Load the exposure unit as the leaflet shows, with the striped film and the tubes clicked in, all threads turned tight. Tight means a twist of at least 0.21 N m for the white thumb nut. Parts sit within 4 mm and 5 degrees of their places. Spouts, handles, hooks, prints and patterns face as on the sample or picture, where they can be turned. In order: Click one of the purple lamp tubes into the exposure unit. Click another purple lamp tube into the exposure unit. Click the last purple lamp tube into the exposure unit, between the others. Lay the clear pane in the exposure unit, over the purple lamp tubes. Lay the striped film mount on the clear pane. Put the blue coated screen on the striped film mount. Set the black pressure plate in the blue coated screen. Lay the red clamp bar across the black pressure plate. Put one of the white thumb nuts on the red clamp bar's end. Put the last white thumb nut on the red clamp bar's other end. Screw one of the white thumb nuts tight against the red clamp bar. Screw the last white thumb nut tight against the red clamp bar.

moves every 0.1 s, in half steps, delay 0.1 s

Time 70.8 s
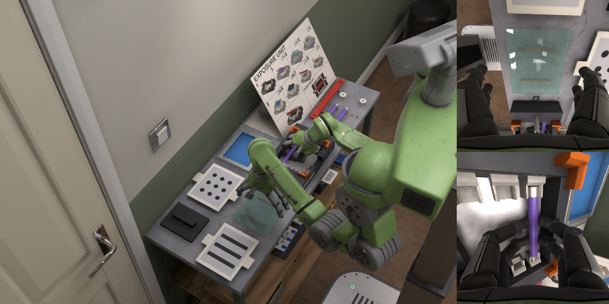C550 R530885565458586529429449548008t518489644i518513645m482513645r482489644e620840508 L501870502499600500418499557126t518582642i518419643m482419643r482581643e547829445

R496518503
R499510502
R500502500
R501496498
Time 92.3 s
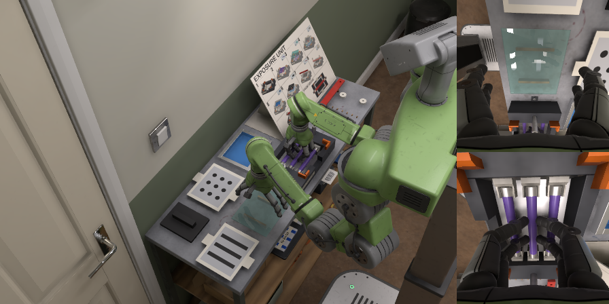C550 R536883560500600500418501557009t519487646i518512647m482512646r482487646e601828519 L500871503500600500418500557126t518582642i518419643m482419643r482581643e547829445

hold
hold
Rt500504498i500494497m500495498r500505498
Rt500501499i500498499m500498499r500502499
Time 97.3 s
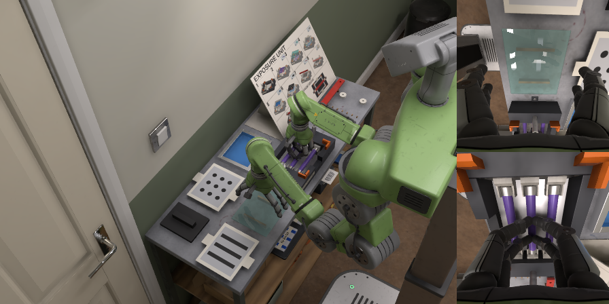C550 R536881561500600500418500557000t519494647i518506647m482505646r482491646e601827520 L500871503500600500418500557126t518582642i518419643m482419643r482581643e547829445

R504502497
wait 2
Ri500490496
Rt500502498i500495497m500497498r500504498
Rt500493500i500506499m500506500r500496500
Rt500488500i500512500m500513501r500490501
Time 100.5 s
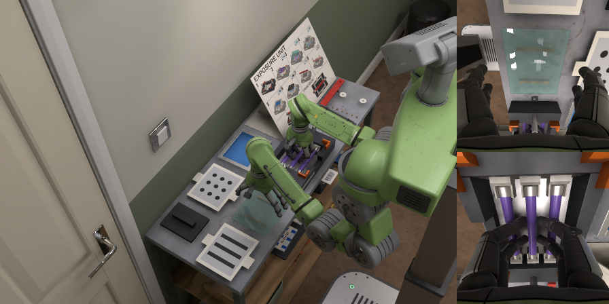C550 R536884561500600500418500557011t519485646i518512646m482512646r482485647e601828519 L500871503500600500418500557126t518582642i518419643m482419643r482581643e547829445

Rt500542468i500448450m500449451r500554449
R501498498t500541469
R501494498i500449451r500553450
R501492498
R501490498t500539470
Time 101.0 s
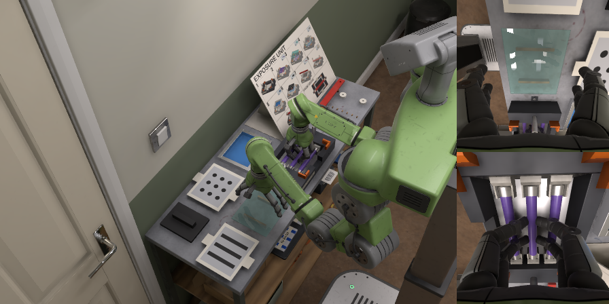C550 R536884561500600500418500557008t519487645i518511645m482511645r482487646e602828519 L500871503500600500418500557126t518582642i518419643m482419643r482581643e547829445

hold
hold
Rt500522488i500467480m500468481r500533480
Rt500500501i500499500m500499500r500501500
Rt500499500i500501500m500501500r500499500
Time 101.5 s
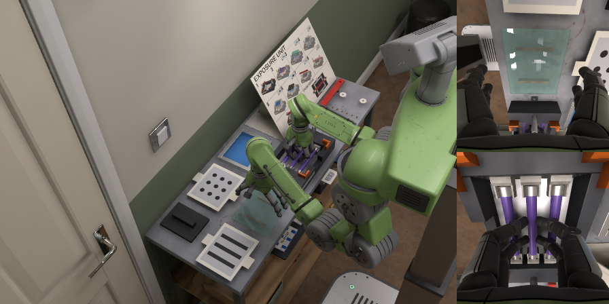C550 R536884561500600500418500557008t519487645i518511646m482512645r482487646e602828519 L500871503500600500418500557126t518582642i518419643m482419643r482581643e547829445

Rt500499500r500499500
Rt500499499i500501499m500501499r500499499
Rt500498500i500503500m500503500r500498500
Rt500498500i500504500m500504500r500497500
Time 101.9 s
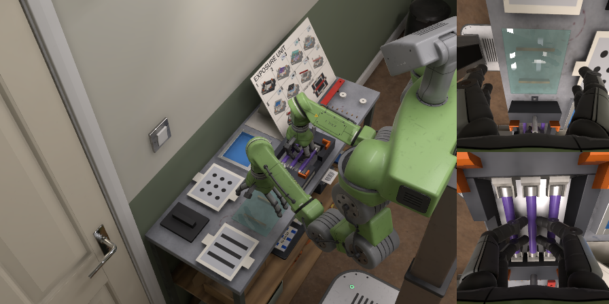C550 R536883561500600500418500557012t519485645i518513645m482513645r482485646e601828519 L500871503500600500418500557126t518582642i518419643m482419643r482581643e547829445

Rt500498501i500505501m500505501r500497500
R503494499t500498501i500504501m500504501r500497500
R503484499t500498501i500503501m500503501
R505466503m500502501
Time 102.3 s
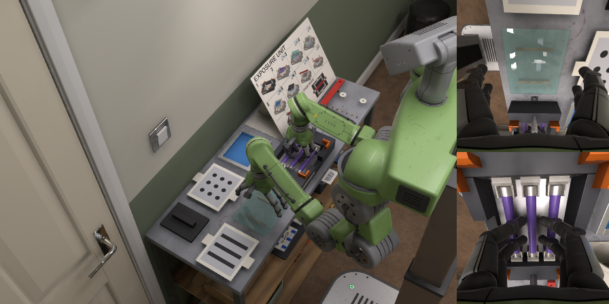C550 R536882561500600500418500557020t519482646i518518646m482518646r482481646e601828519 L500871503500600500418500557126t518582642i518419643m482419643r482581643e547829445

R511444510t500499500i500502500
R520428526
R530420542i500501500
R543424557
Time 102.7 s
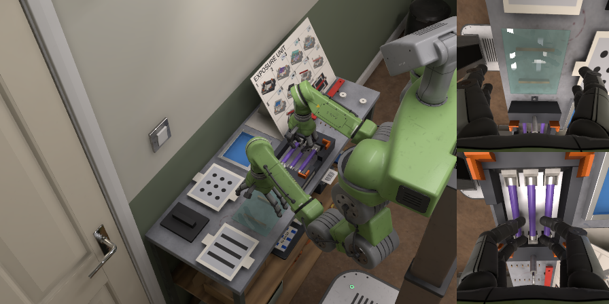C550 R539870565499600500418499557022t519481646i518519646m482519647r482481646e601824520 L500871503500600500418500557126t518582642i518419643m482419643r482581643e547829445

R550434570
R557448578t500499500
R559458583
R561468587
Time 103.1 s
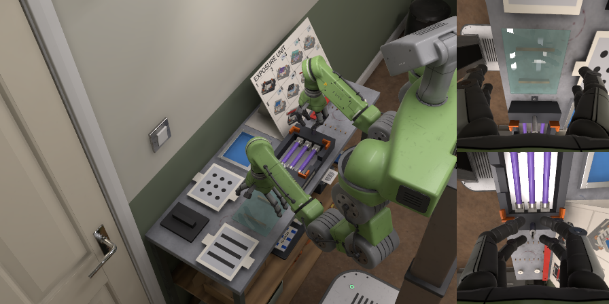C550 R551857582499600500418500557023t519481646i518520646m482519647r482481646e601815527 L500871503500600500418500557126t518582642i518419643m482419643r482581643e547829445

R561474587
R563484588
R563492588
R558500581e503484547 L502504501
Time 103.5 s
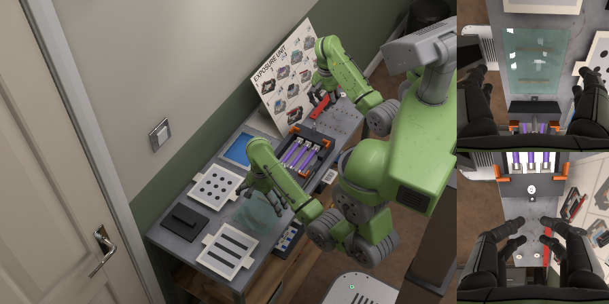C550 R563853599499600499418500557023t519480646i518520646m482519647r482481646e601811534 L500871503500600500418500557126t518582642i518419643m482419643r482581643e547829445

R547508566e503486539 L503514504
R536512549 L502532505
R525514530 L502552505
R514512516 L502556505
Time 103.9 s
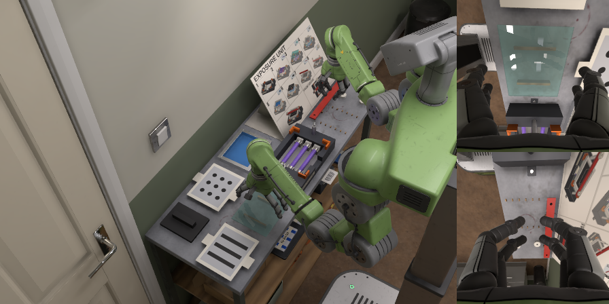C550 R572855612500600499418500557023t519480646i518520646m482519647r482481646e602809543 L500876504500600500418500557126t518582642i518419643m482419643r482581643e547831445

R506512505 L502552501
R502506501 L501538498
R501504498 L501526498
L501516498
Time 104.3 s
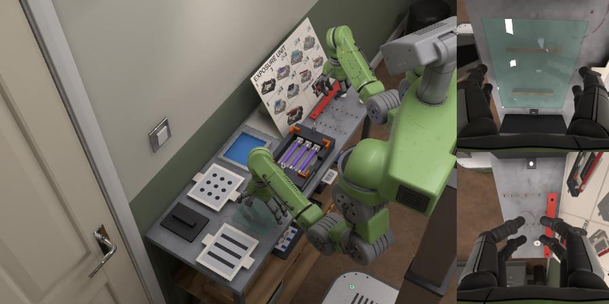C550 R573858614500600500418500557023t519480646i518520646m482519647r482481646e602810544 L500886505500600500418500557126t518582642i518419643m482419643r482581643e547835445

R501500498
hold
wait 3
R500498496
hold
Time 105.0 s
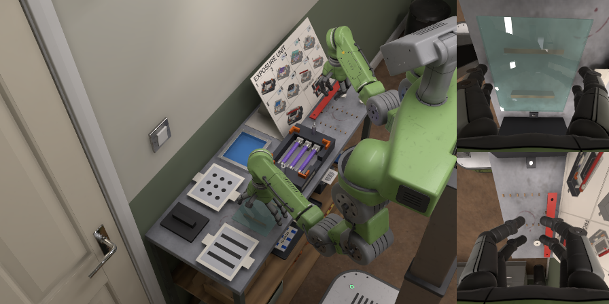C550 R573858614500600500418500557023t519480646i518520646m482519647r482481646e602811544 L500887505500600500418500557126t518582642i518419643m482419643r482581643e547835445

hold
hold
Lt500494504i500505503m500505503r500495503
hold
Lt500494503i500506503m500506503r500494503
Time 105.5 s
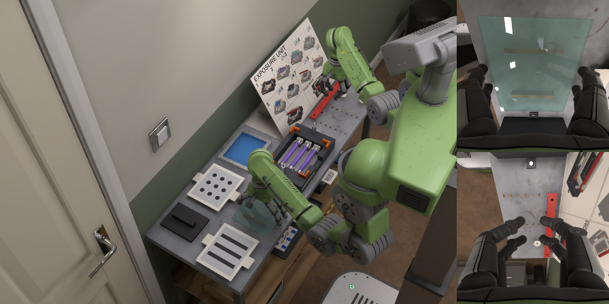C550 R573858614500600500418500557023t519480646i518520646m482519647r482481646e602811544 L500887505500600500418500557126t518578645i518422645m482422645r482578644e547835445

Lt500501499i500506502m500506502r500494502
Lt500498500i500507502m500507502r500493502
Lt500490504i500518506m500518506r500482506
Lt500481506i500528507m500528507r500470508
Lt500479506i500531507m500531507r500466508
L502496496
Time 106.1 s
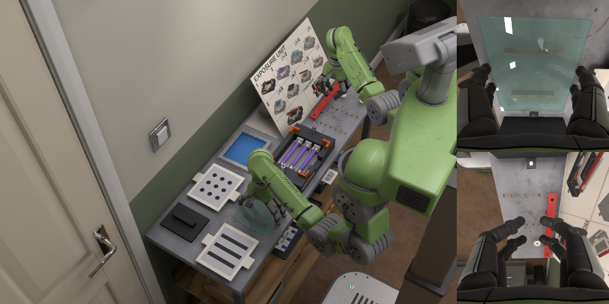C550 R573858614500600500418500557023t519480646i518520646m482519647r482481646e602811544 L500887505500600500418500557126t518577645i518425646m482425646r482576645e547835445

L502490496
L501474498
L502456501m500531507
L505436507
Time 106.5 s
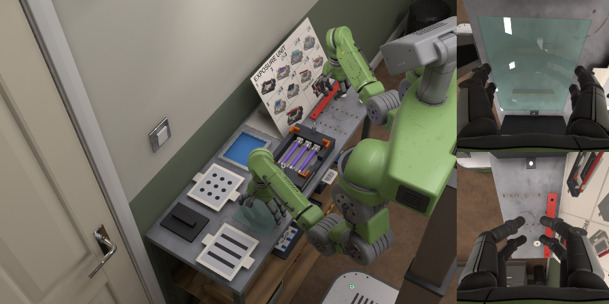C550 R573858614500600500418500557023t519480646i518520646m482519647r482481646e602811544 L500884505500600500418500557126t518576646i518425646m482425646r482576645e547834445

L512418515
R502498496 L520408528
L528408541
L537418555
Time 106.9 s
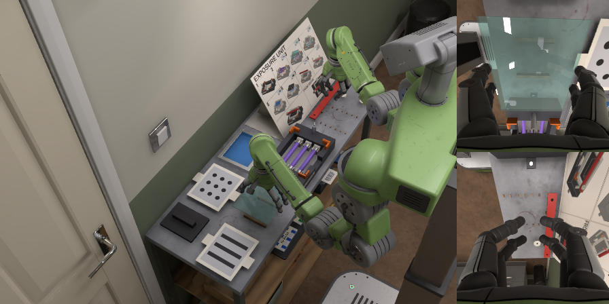C550 R573858614500600500418500557023t519480646i518520646m482519647r482481646e602811544 L503869508499600500418499557126t518576646i518425646m482425646r482576645e546828448

L545430565
L550444574
L556460580
L559474583
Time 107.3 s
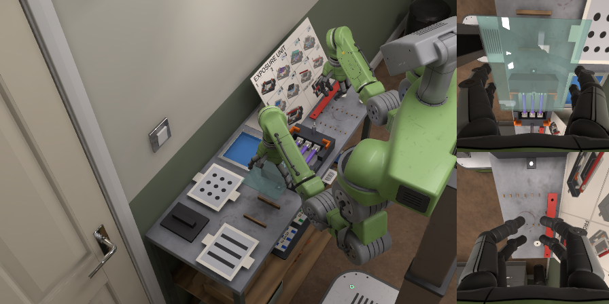C550 R573858614500600500418500557023t519480646i518520646m482519647r482481646e602811544 L512855522499600500418500557126t518576646i518425646m482425646r482576645e545819458

L558486585
L560498586503500499500
L560510586
L557524582
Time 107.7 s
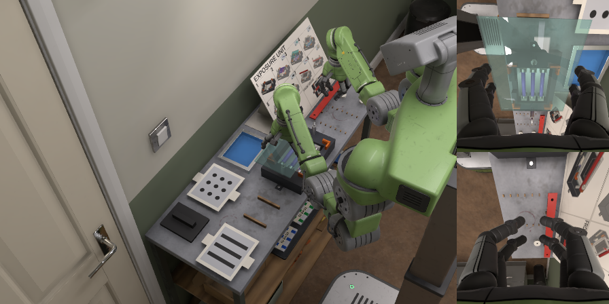C550 R573858614500600500418500557023t519480646i518520646m482519647r482481646e602811544 L525852543500600499418500557126t518576646i518425646m482425646r482576645e547815476

L553536576
L545546563
L528550541
L515548519
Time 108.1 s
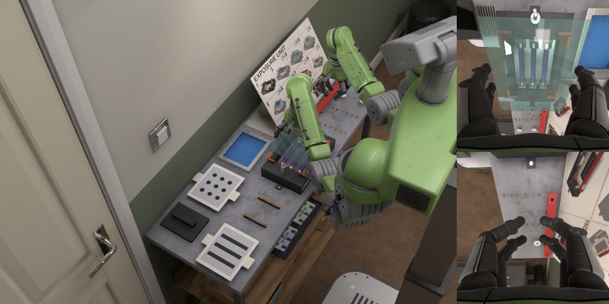C550 R573858614500600500418500557023t519480646i518520646m482519647r482481646e602811544 L535859558500600499418500557126t518576646i518425646m482425646r482576646e549817485

R500496496 L505538503
L499526497
L498518495
L499510497
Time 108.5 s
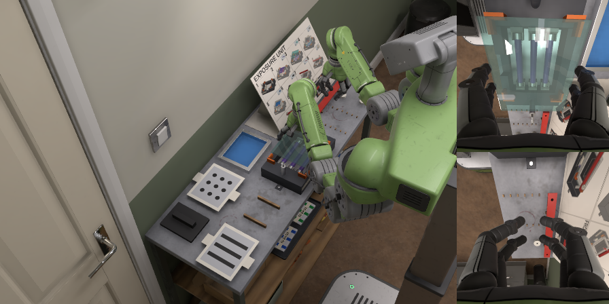C550 R573858614500600500418500557023t519480646i518520646m482519647r482481646e602811544 L537868560500600500418500557126t518576646i518425646m482425646r482576646e550820485

L499506497
hold
hold
hold
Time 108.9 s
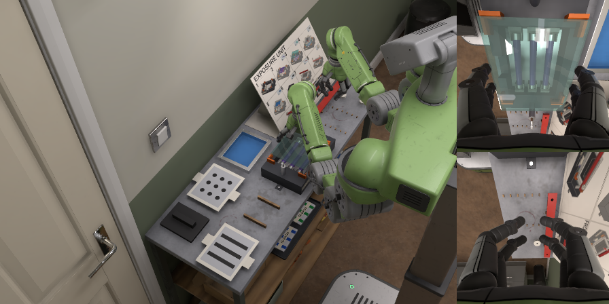C550 R573858614500600500418500557023t519480646i518520646m482519647r482481646e602811544 L537869561500600500418500557126t518576646i518425646m482425646r482576646e550820485

hold
L500504496
L500512496
L500522496499500502500
L500528496
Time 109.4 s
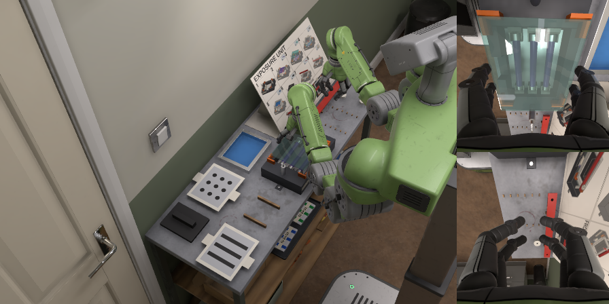C550 R573858614500600500418500557023t519480646i518520646m482519647r482481646e602811544 L537872560499600500418500557126t518576646i518425646m482425646r482576646e550821485

L502526496
L502518496
L502512496
L499510497
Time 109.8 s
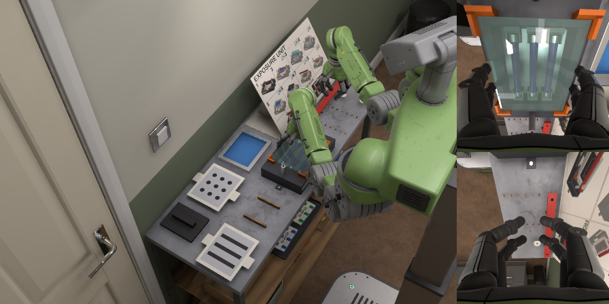C550 R573858614500600500418500557023t519480646i518520646m482519647r482481646e602811544 L537877560499600500418500557126t518576646i518425646m482425646r482576646e550822484

hold
hold
L502498496
L502498496
Lt500485504i500522506m500522506r500476506
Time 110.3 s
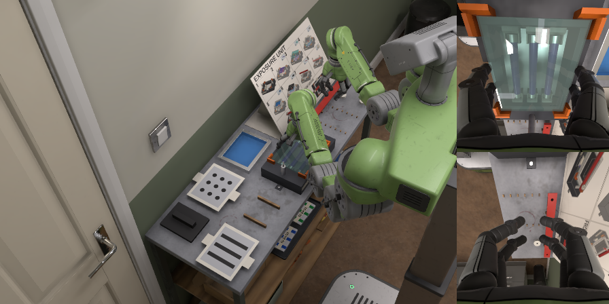C550 R573858614500600500418500557023t519480646i518520646m482519647r482481646e602811544 L537878560499600500418499557126t518576646i518425646m482425646r482576646e550823484

Lt500495502i500507503m500507503r500492503
Lt500501500i500499500m500499500r500501500
Li500499500m500499500r500501499
Lt500502499i500499500m500499500r500502499
Lt500502498i500499499m500499499r500502498
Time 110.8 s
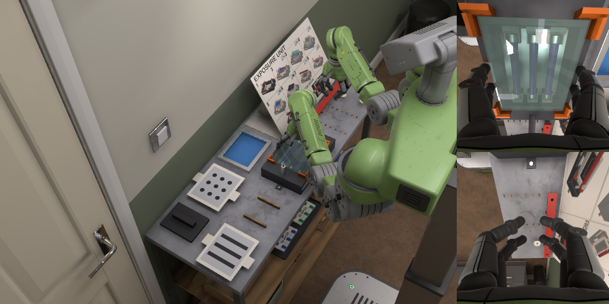C550 R573858614500600500418500557023t519480646i518520646m482519647r482481646e602811544 L537878560499600500418499557126t518577645i518423645m482423645r482577645e550823484

Lt500505497i500495497m500495497r500506497
Lt500509493i500490493m500490493r500511492
Lt500513491i500486490m500486490r500516490
Lt500516487i500483488m500483488r500520487
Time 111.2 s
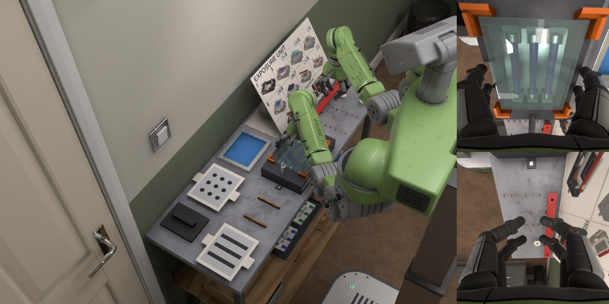C550 R573858614500600500418500557023t519480646i518520646m482519647r482481646e602811544 L537878560499600500418499557126t518587638i518414640m482414640r482587638e550823484

Lt500515489i500483489m500483489
Lt500509492
hold
Lt500501499
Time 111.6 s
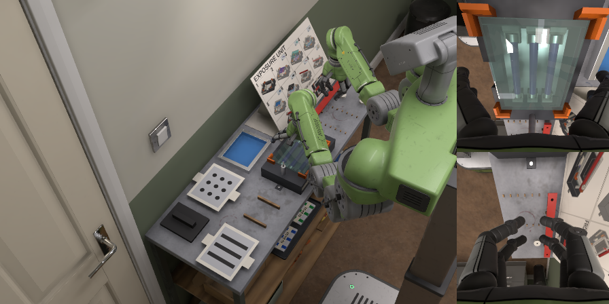C550 R573858614500600500418500557023t519480646i518520646m482519647r482481646e602811544 L537878560499600500418499557126t518600627i518398629m482397629r482602629e550823484

L500498496
L497490492
L493480487
L480472468
L464470446500502500500
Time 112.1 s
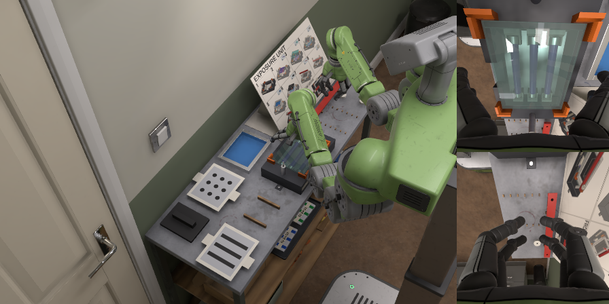C550 R573858614500600500418500557023t519480646i518520646m482519647r482481646e602811544 L536875559499600500418499557126t518601627i518397628m482397628r482602629e550823482

L450474426500504500500
L441478412498504499500
L438486406498504499500
L436490405498504499500
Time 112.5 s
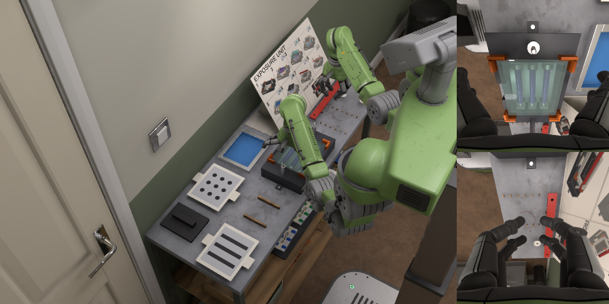C550 R573858614500600500418500557023t519480646i518520646m482519647r482481646e602811544 L526870545499600500419499558126t518601627i518397628m482397628r482602629e547827473

L435494407498504499500
L435496407497504501500
L434498404497504501500
L434500404498504499500
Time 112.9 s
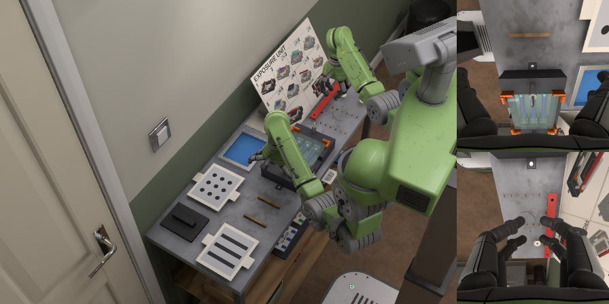C550 R573858614500600500418500557023t519480646i518520646m482519647r482481646e602811544 L511869524500600500421500561126t518601627i518397628m482397628r482602629e545830457

L434502404500504500500
L436504405499504502500
L436506405497504501500
Re499502502 L436506405497504501500e497490465
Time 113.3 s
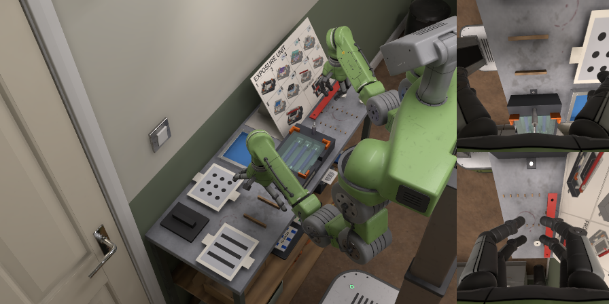C550 R573858614500600500418500557023t519480646i518520646m482519647r482481646e602811544 L498869504500600501423499563126t518601627i518397628m482397628r482602629e544830446

L436508405497504501500
L436508405500504500500
L437510408500504500500
L438512410499504502500
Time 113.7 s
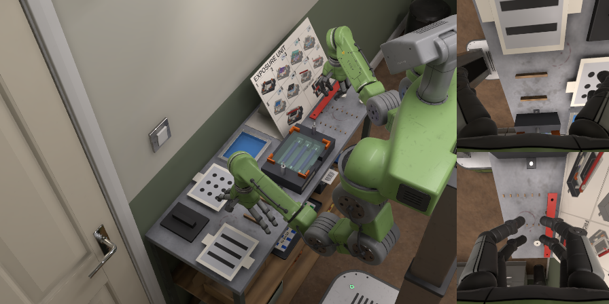C550 R573858614500600500418500557023t519480646i518520646m482519647r482481646e602811544 L484871485501600501425500566126t518601627i518397628m482397628r482602629e543829440

L447512419497504501500
L456512433
L468510452499502502500
L480508470
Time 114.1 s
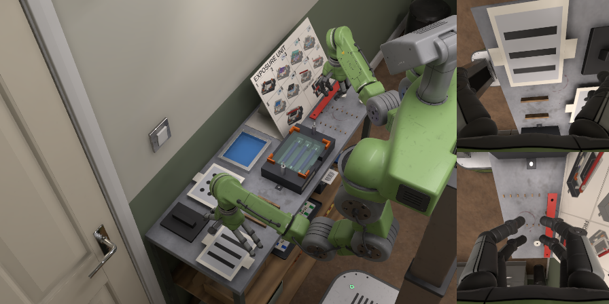C550 R573858614500600500418500557023t519480646i518520646m482519647r482481646e602811544 L473874469501600500426500567126t518601627i518397628m482397628r482602629e540829438

L489506481
L493504487
L497504492
hold
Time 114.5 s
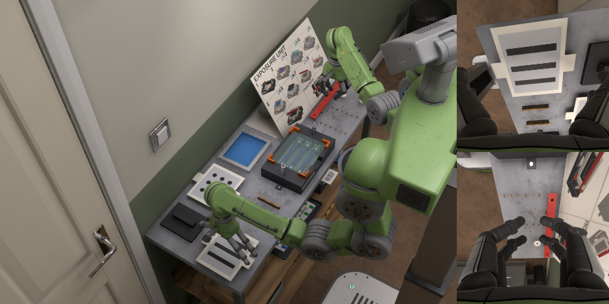C550 R573858614500600500418500557023t519480646i518520646m482519647r482481646e602811544 L470875466500600500426500568126t518601627i518397628m482397628r482602629e540830437

hold
L501500498
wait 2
L501508498
L500518500500502500500
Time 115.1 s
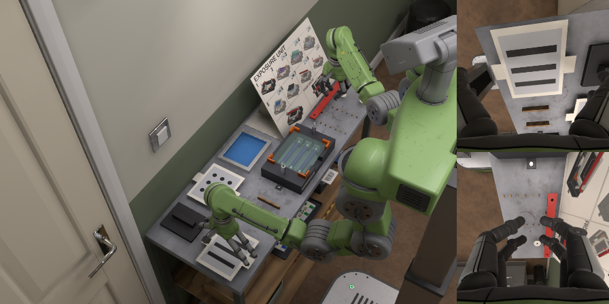C550 R573858614500600500418500557023t519480646i518520646m482519647r482481646e602811544 L470876466500600500426500568126t518601627i518397628m482397628r482602629e540830437

L502534501
L502546501
L501546498
L501536498
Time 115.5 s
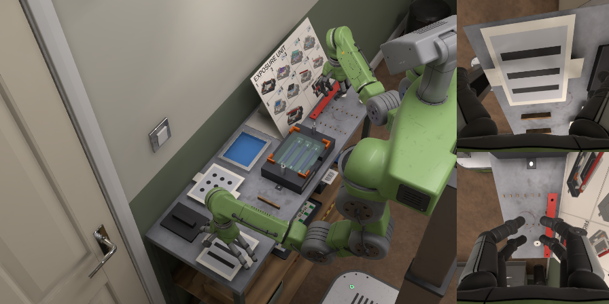C550 R573858614500600500418500557023t519480646i518520646m482519647r482481646e602811544 L470885466500600500427500568126t518601627i518397628m482397628r482602629e541833437

L501526498
L501518498
L501508498
hold
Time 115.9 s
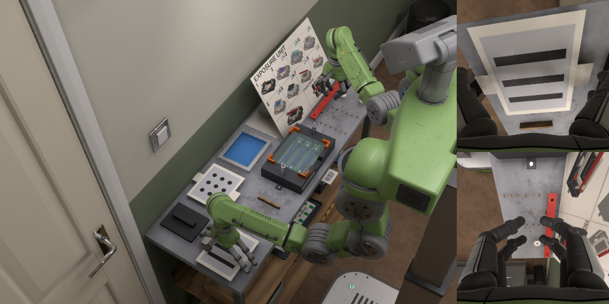C550 R573858614500600500418500557023t519480646i518520646m482519647r482481646e602811544 L470889466500600500427500568126t518601627i518397628m482397628r482602629e541834437

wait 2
L501500498i500508507r500492507
Li500511509r500489509
Li500512509r500488509
Li500512508r500488508
